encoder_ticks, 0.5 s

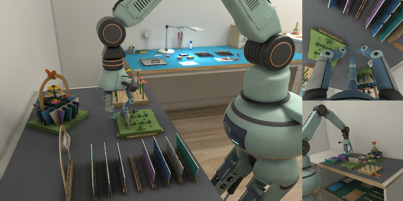R joints -2 27 97 -1 49 3, 497 15 134, -1 -1 -100, 100 -1 -1, 18, tips 0 -17 147, 14 8 147, -14 9 146. Torso joints 277. Base. Camera 558 696 486, -22 -88 -41, -97 24 0
2027,2354,3157,2039,2600,2081,18,0,-17,147,14,8,147,-14,9,146,277,0,0,2048

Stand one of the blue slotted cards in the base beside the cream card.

1904,2448,3041,2022,2614,2213,18,0,-17,147,15,8,147,-14,9,146,277,0,0,2048
